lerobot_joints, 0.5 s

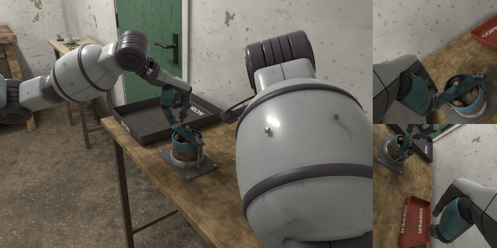R joints 52 51 -35 121 46 -70 -17, 683 -229 209, 41 -28 -87, 55 83 0, 10, tips 21 36 153, 23 79 155, 9 55 93. L joints 46 34 -35 119 24 -89 41, 658 138 123, 0 -1 -100, -100 6 0, 0, tips 21 -43 153, 24 -73 155, 9 -54 86. Torso joints 520. Camera 194 -507 532, 54 69 -48, 79 -61 1
{"right_j1.pos": 52.1, "right_j2.pos": 51.0, "right_j3.pos": -34.9, "right_j4.pos": 121.2, "right_j5.pos": 45.5, "right_j6.pos": -69.6, "right_j7.pos": -17.1, "right_grip.pos": 9, "right_thumb_x.pos": 21.4, "right_thumb_y.pos": 36.3, "right_thumb_z.pos": 153.1, "right_index_x.pos": 23.2, "right_index_y.pos": 79.4, "right_index_z.pos": 155.1, "right_middle_x.pos": 8.6, "right_middle_y.pos": 54.7, "right_middle_z.pos": 93.1, "left_j1.pos": 46.1, "left_j2.pos": 34.3, "left_j3.pos": -35.4, "left_j4.pos": 118.9, "left_j5.pos": 23.6, "left_j6.pos": -88.8, "left_j7.pos": 41.3, "left_grip.pos": 0, "left_thumb_x.pos": 21.0, "left_thumb_y.pos": -42.6, "left_thumb_z.pos": 153.1, "left_index_x.pos": 24.0, "left_index_y.pos": -73.1, "left_index_z.pos": 154.8, "left_middle_x.pos": 8.7, "left_middle_y.pos": -53.8, "left_middle_z.pos": 86.2, "t1.pos": 520.1}

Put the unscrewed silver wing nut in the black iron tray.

{"right_j1.pos": 52.1, "right_j2.pos": 51.0, "right_j3.pos": -34.9, "right_j4.pos": 121.2, "right_j5.pos": 45.5, "right_j6.pos": -69.6, "right_j7.pos": -17.1, "right_grip.pos": 9, "right_thumb_x.pos": 21.4, "right_thumb_y.pos": 36.1, "right_thumb_z.pos": 153.1, "right_index_x.pos": 22.9, "right_index_y.pos": 79.6, "right_index_z.pos": 155.0, "right_middle_x.pos": 8.5, "right_middle_y.pos": 54.3, "right_middle_z.pos": 93.5, "left_j1.pos": 46.9, "left_j2.pos": 34.2, "left_j3.pos": -35.0, "left_j4.pos": 119.4, "left_j5.pos": 24.4, "left_j6.pos": -90.2, "left_j7.pos": 41.2, "left_grip.pos": 0, "left_thumb_x.pos": 22.5, "left_thumb_y.pos": -54.3, "left_thumb_z.pos": 149.6, "left_index_x.pos": 25.8, "left_index_y.pos": -61.8, "left_index_z.pos": 151.0, "left_middle_x.pos": 8.8, "left_middle_y.pos": -54.0, "left_middle_z.pos": 80.0, "t1.pos": 520.1}
